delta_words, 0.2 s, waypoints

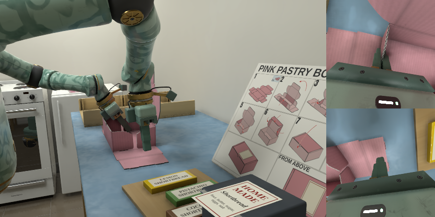R -56 265 790, 7 100 1, 33 -1 -95, 0. L -149 298 1113, 51 84 17, 31 1 -95, 2. Base. Camera 317, -1 20 98, 100 4 0

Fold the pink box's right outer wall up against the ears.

R right 13 down 37 near 38 tipnear 2 tipleft 3 L down 6 tipaway 1 close 2 B500500500
